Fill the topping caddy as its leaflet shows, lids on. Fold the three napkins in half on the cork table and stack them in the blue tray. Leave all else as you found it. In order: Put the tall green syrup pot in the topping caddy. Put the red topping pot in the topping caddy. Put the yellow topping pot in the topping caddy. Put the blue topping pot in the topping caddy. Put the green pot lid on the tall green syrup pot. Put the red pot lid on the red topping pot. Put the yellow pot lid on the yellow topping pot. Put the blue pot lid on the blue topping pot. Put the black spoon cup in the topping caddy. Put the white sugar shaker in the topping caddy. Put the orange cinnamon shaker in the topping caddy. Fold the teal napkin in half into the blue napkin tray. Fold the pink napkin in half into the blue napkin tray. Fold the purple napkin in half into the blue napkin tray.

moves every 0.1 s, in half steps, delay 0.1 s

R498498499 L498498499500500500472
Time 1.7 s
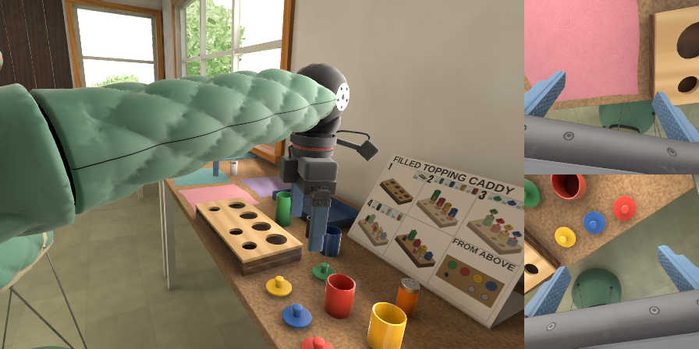C516 R518555361500600500512500401110e425518277 L460578519500600500512500401110e373540609

L504496497
L511494492
L522492484
L534490477
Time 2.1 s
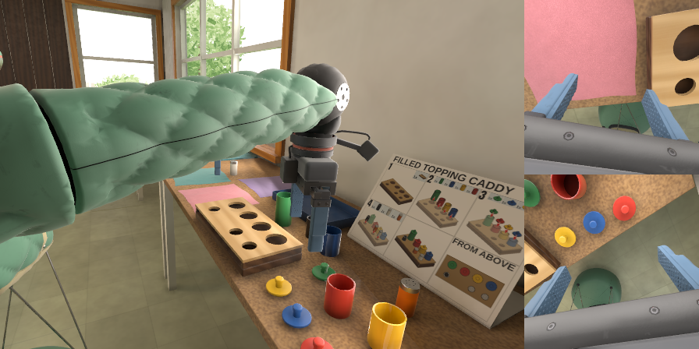C516 R518555361500600500512500401110e425518277 L463577517500600500512500401082e376539607

L547488470
L557486464
L564484459
L568482456e570486451
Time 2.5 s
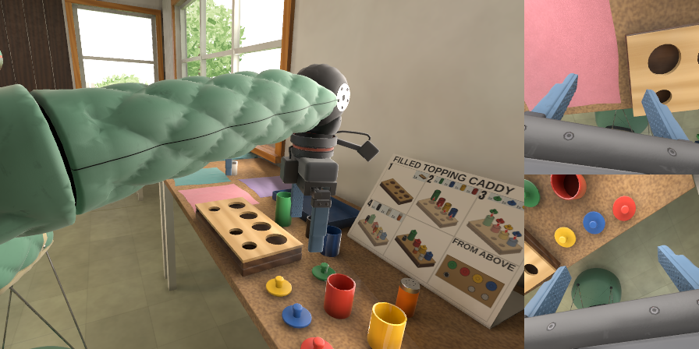C516 R518556361500600500512500401110e425518277 L476575510499600500512500401082e389538600

L570482455e574484444
L569486457e569492445
L570490455e571498440
R497496501 L569494457e567498440
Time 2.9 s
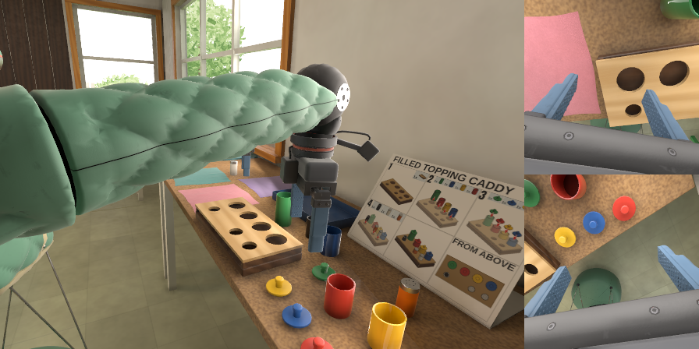C516 R518556361500600500512500401110e425518277 L492572500499600500512500401082e403534588

L570498455
L569502454
L565506457
L561510460
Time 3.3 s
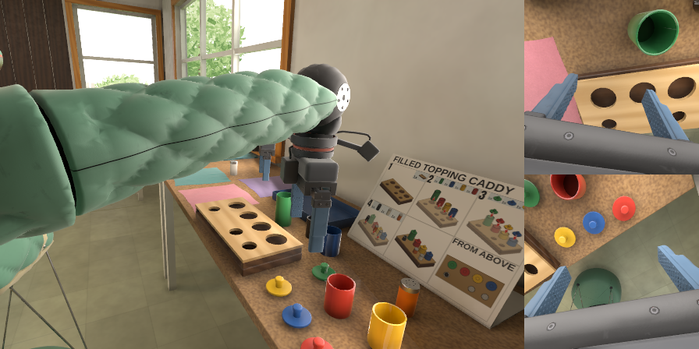C516 R518556361500600500512500401110e425518277 L508573490499600500512500401082e416534576

L554510465
L542508470e540504449
L531506480
L521502486
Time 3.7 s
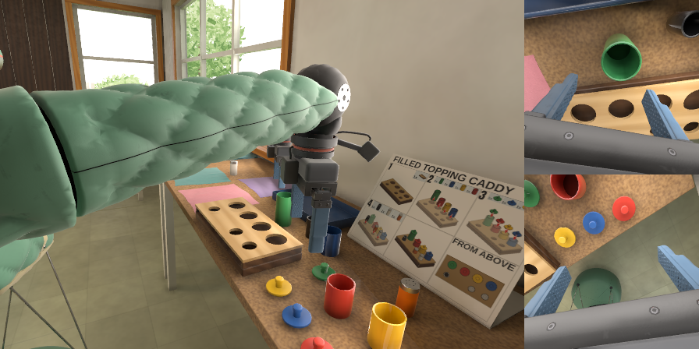C516 R518555361500600500512500401110e425518277 L519576483499600500512500401082e424534566

L510500494
hold
hold
hold
hold
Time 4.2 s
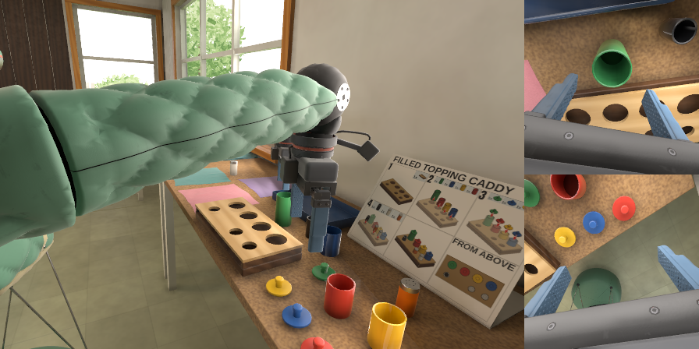C516 R518555361500600500512500401110e425518277 L520576482500600500512500401082e425534565

hold
L496494503
hold
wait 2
L499506502
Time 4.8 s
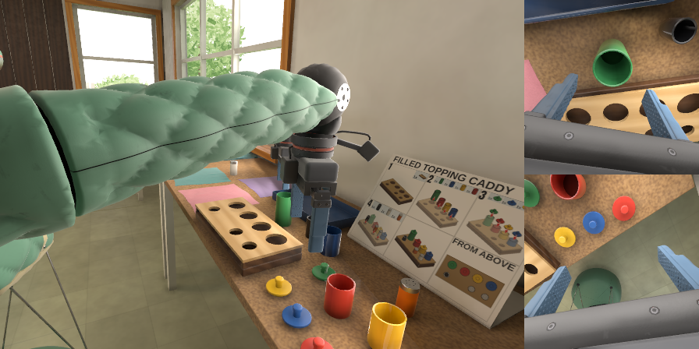C516 R518555361500600500512500401110e425518277 L520576482500600500512500401082e424534565

L503516504
L505526503
L507534504
L507540504
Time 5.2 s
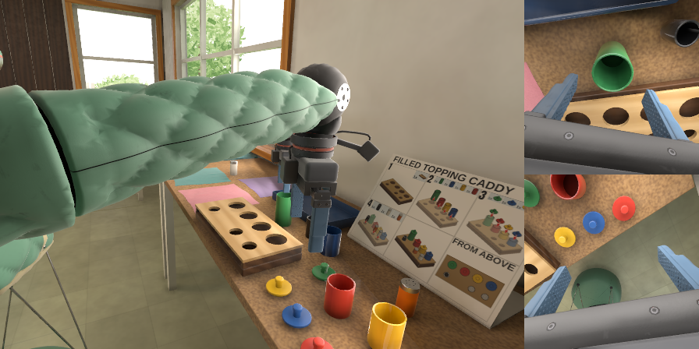C516 R518555361500600500512500401110e425518277 L521581482500600500512500401082e425537565

L505538503
L501536503e510518489
L499534502
L499526502
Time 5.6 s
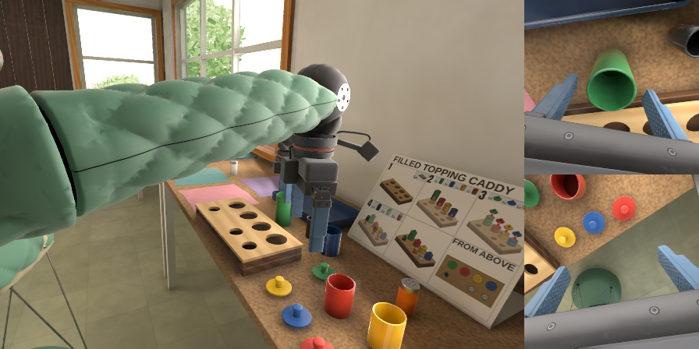C516 R518555361500600500512500401110e425518277 L523590483500600500512500401082e426540565

L497518501
hold
hold
L498498504501500498468
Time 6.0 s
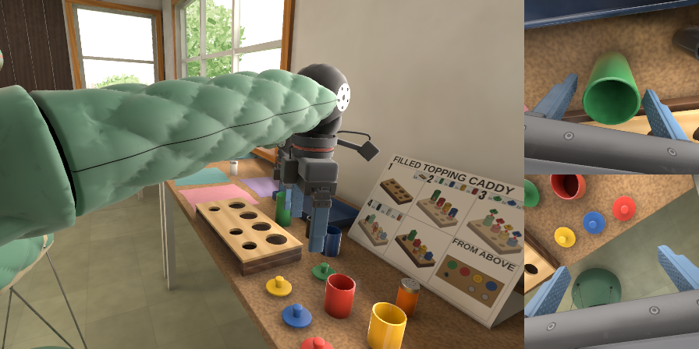C516 R518555361500600500512500401110e425518277 L523593483500600500512500401082e426542565

hold
L497496501
hold
hold
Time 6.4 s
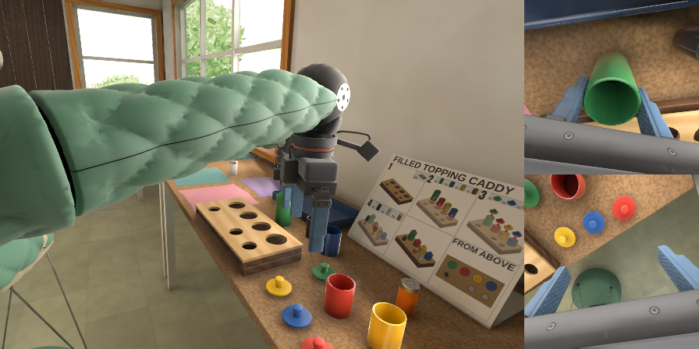C516 R518555361500600500512500401110e425518277 L523593483500600500512500401057e426542565

hold
L497486501
L497474501500500500490
L499460502
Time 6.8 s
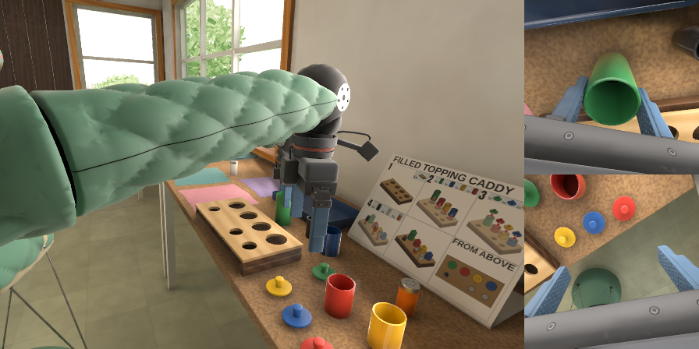C516 R518555361500600500512500401110e425518277 L522591483500600500512500401058e426541565

L499448502
L496438503
L492436503e504476488
L477440506e496478500
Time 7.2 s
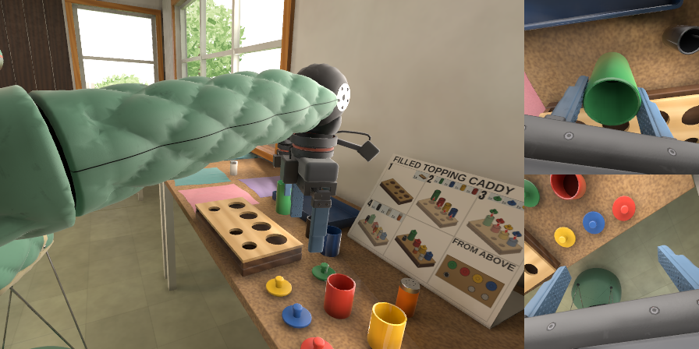C516 R518555361500600500512500401110e425518277 L522579483500600500512500401057e425535564

L457452509e489488512
L435470512e479496527
L423484514e472502537
L415494517e466508543
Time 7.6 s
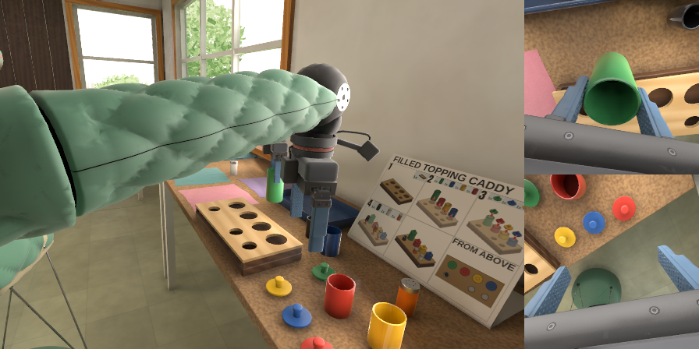C516 R518555361500600500512500401110e425518277 L507572485501600501512501401057e418532572

L413498516e464510544
L416498515e466510539
L420500515499500502500e468510535
L431502512e474512529
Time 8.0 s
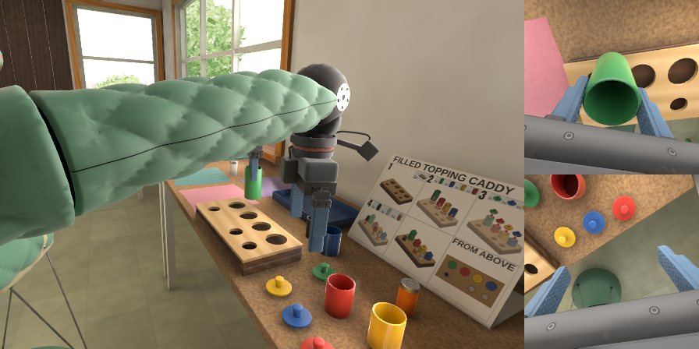C516 R518555361500600500512500401110e425518277 L491572488501600501512500401057e409533583

L443506511e479512523
L461514507e488514514
L475522505e496518507
L487524503e501516503
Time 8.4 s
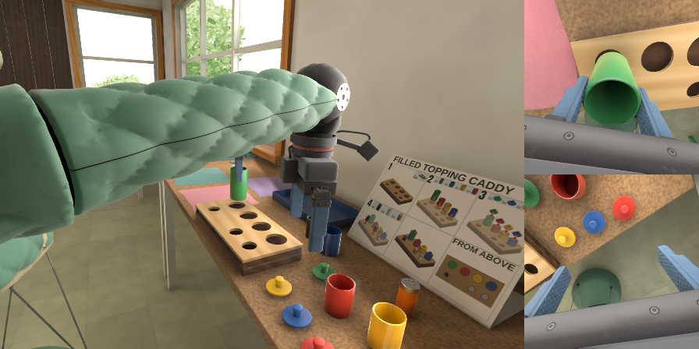C516 R518555361500600500512500401110e425518277 L482576489500600500512500401057e404535588

L495518502
L496508503
L497500501
hold
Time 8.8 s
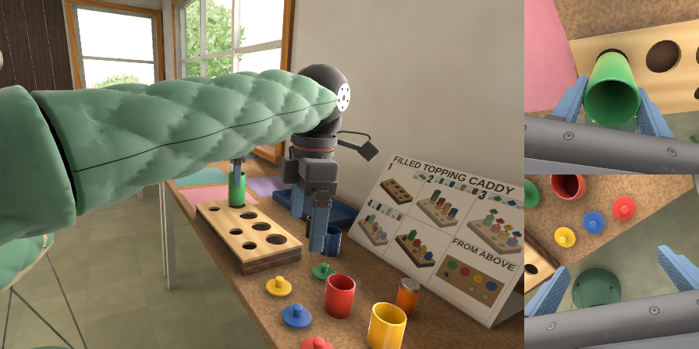C516 R518555361500600500512500401110e425518277 L482579490500600500512500401057e404536588

hold
L499502502
L499506502
L499510502
L497514501
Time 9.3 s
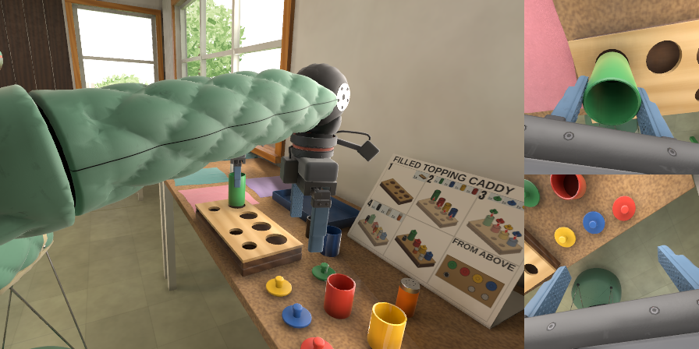C516 R518555361500600500512500401110e425518277 L482580490500600500512500401057e404537588

L497516501
L499514502
L499516502
L497516501
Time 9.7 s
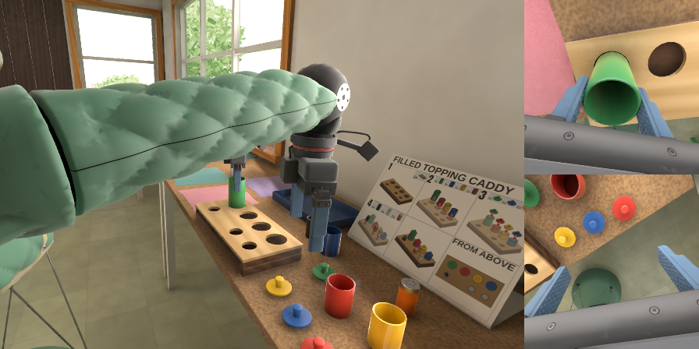C516 R518555361500600500512500401110e425518277 L482584490500600500512500401057e404539589

L497514501
L497512501
L497506501
hold
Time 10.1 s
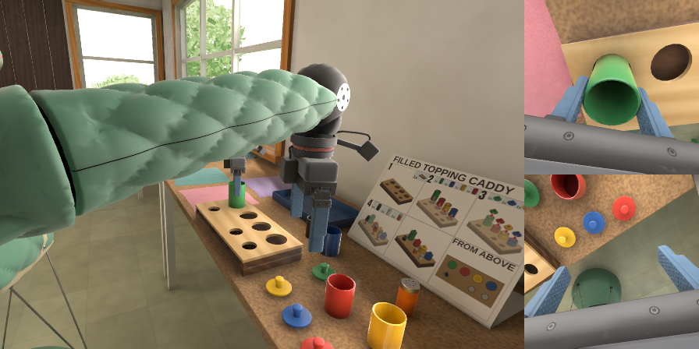C516 R518555361500600500512500401110e425518277 L482587489500600500512500401057e404540589

hold
L499500502500500500517
hold
hold
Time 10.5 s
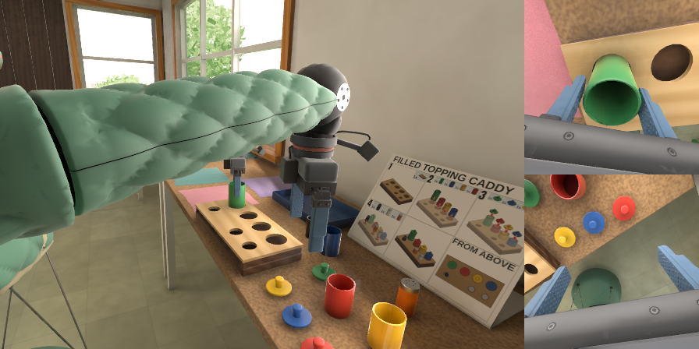C516 R518555361500600500512500401110e425518277 L482588490500600501512501401074e404540589

hold
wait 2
R504502506500500500472 L497486501
R510508512 L497474501
R518514518 L497462501
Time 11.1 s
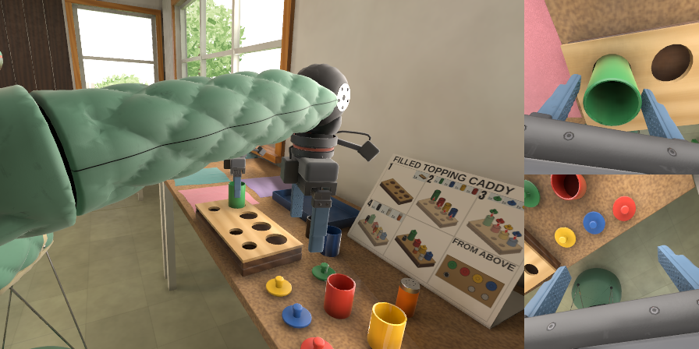C516 R519556362500600500512500401098e426518278 L482586490500600501512500401074e404540589

R527518523 L499448502e507480490
R529522526 L498440508e504478493
R531524527 L495440518500500500490e496480500
R533524528 L491454543e482490513
